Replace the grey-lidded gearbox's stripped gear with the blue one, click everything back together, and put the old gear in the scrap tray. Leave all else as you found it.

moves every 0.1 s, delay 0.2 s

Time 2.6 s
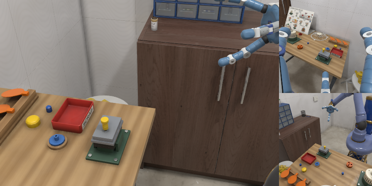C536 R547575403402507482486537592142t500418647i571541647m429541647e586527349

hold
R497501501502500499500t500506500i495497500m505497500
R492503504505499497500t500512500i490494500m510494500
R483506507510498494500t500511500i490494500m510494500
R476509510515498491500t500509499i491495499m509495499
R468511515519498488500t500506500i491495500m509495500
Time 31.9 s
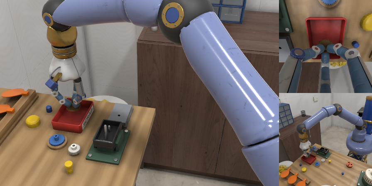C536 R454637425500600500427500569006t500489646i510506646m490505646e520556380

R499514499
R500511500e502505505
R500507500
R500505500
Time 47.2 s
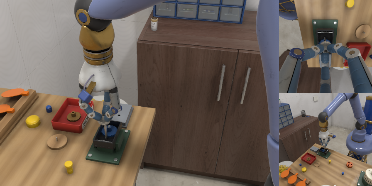C536 R480622394500600500427500568008t500488646i511506646m490505647e543527355

R500501500
R501503500
R501504500
R500504500
R500504500
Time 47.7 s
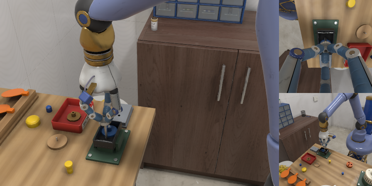C536 R480623394500600500427500568008t500488646i511506646m490505647e543527355

R500504500
R500503500
hold
hold
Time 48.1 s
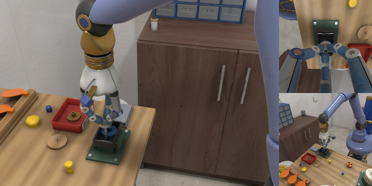C536 R480624394500600500427500568008t500488646i511506646m490505647e543528356

hold
R500504500
R500510500
R500515500
R500517500
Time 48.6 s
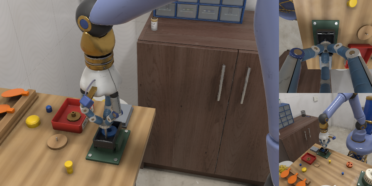C536 R480625394500600500427500568008t500488646i511506646m490505647e543528356

R500515500
R500512500
R500509500
R500506500
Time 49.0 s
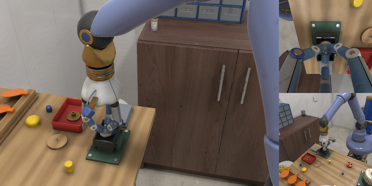C536 R480632394500600500427500568008t500488646i511506646m490505647e541529359

hold
hold
R500500500
hold
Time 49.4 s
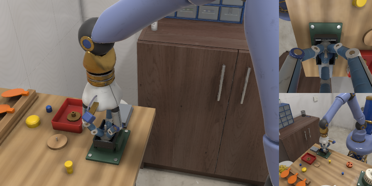C536 R480635394500600500427500568008t500488646i511506646m490505647e540530360

Rt500507497i490495495m510495495
Rt500502499i497498498m503498498
R500501500t500499500i501500500m499500500
Rt500499500i501501500m499501500
R500500500t500498500i501501500m498501500
Rt500498500i502501500m498502500
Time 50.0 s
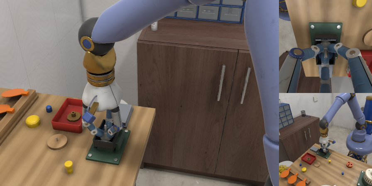C536 R480635394500600500427500568010t500487647i512507647m489505647e540530360

R500498500t500494500i505503500m494504500
R500493500t500489500i511506500m488508500
R501488502t500485500i514508500m486509500
R503484509t500483500i515509500m485509500
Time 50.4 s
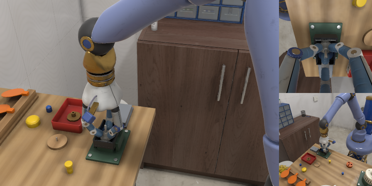C536 R480635394500600500427500568016t500483647i514508647m486507647e540530359

R504483519t500483500i515509500m485509500e506501506
R507491534t500485500i513508500m486508500
R510501544m491505500
R510509546500501500500
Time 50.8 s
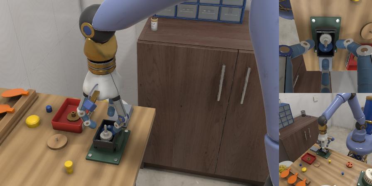C536 R481628398500600500427500568055t500464647i531518647m470518647e542529359

R510513542
R509514536
R507514530
R506513524
